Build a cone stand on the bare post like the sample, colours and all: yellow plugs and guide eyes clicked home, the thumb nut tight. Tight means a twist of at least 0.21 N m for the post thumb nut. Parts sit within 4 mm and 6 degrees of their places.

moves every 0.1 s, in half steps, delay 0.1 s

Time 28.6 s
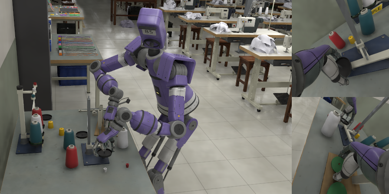C521 R463733713500600501469501405058t515508625i524581625m506582626r490540566e434667800 L460724633503600499589498546083t515502624i524404625m507405625r490458558e550699654

Rt500504500i500495500m500495500 Lr500502506
Rt500504500i500495500m500495500 Lr500501505
Rt500504500i500499500m500494500
Rt500501500m500499500 Lr500500502
Rt501505500i499497500m500498499
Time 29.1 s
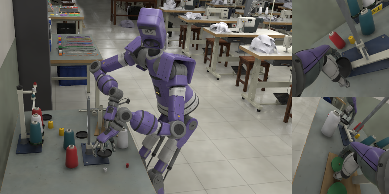C521 R463733713500600501469501405051t515511625i524578626m506576626r490540566e434667800 L460724633503600499589498546088t515505624i523401625m507402625r490460565e550699654

Rt501511499i499494499m500496498r500500497 Lr500500501
Rt501514499i499493499m500494498
hold
Rt500514498i500492499m500493499r500500497
R500496500 L500498500
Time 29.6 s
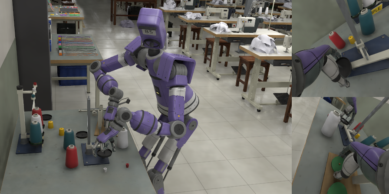C521 R463733713500600501469501405048t515513625i523577625m506576625r490540563e434667800 L460724633503600499589498546088t515505624i523401625m507402625r490460566e550699654

R500486500r500500497 L500486500
R501472497r500501497 L498470494500502500500
R504456480e483482476 L488446479500510500500
R505444458t502513499i499492499m500497499r500501497e477480451 L474428460501518502500
R507432434e473482423 L462418445501526502500
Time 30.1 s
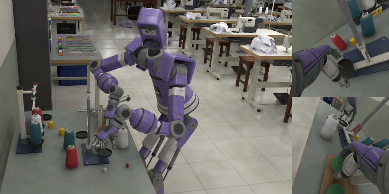C521 R464727711500600500470500405045t514514624i524576625m506572625r490541558e431664796 L459716630503600499591498542088t515505624i523401625m507402625r490460566e546695648

R510430420e476484407 L453418444503528501500
R513428415t503513499r500501499e480480399 L446420447503528501500
R512426413e486472399 L435420448501528502500
R514426413e492468399 L425434448501528502500
R514426413e499464401 L417450449501528504500
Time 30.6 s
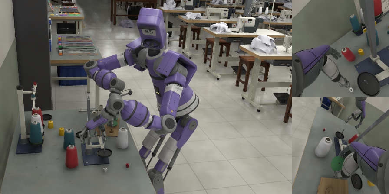C521 R466708690500600501469501405045t515514625i524576625m506572625r490543556e427658771 L445695616502600500598498518088t515505624i523401625m507402625r490460566e528680637

R515428414e503464406 L417488449501528504500
R515428414e509462410 L425518448501526502500
R510436414e515464416 L448536461501518502500
R503448412e521466425 L468532475499512503500
R486484412 L488524489
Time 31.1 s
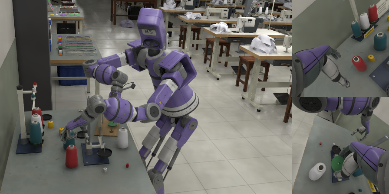C521 R469691668500600501469501405045t515514625i524576625m506572625r490543556e430649748 L427696605501600502600499497088t515505624i523401625m507402625r490460566e511667637

R468514407
R456542409
R450554411
R450560416
R453558425e532518459
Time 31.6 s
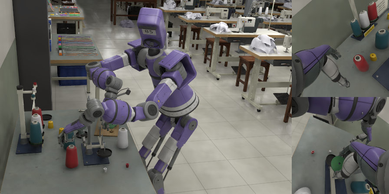C521 R460699643500600502470502405045t515514625i524576625m506572625r490543556e438652735 L426698604500600501600500495088t515505624i523401625m507402625r490460566e511666637

R466546444i499491499m500499500e526512470
R477534464
R488518485
hold
R498502501
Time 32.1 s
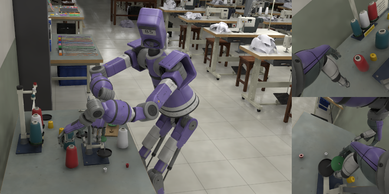C521 R454706634500600501470501405045t515514625i524577625m506573625r490543556e442654730 L426697604500600500600500496088t515505624i523401625m507402625r490460566e511667637

R498502501498500501500
hold
hold
hold
R511502496503500497500
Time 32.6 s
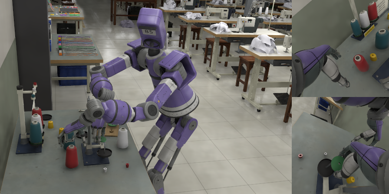C521 R454706634500600500470500405045t515514625i524577625m506573625r490543556e442654731 L426698604500600501600500496088t515505624i523401625m507402625r490460566e511667637

R521504493507500495500
R522506490508498493500
R516508492506500494500
R511510496503500497500
R508510497502500499500
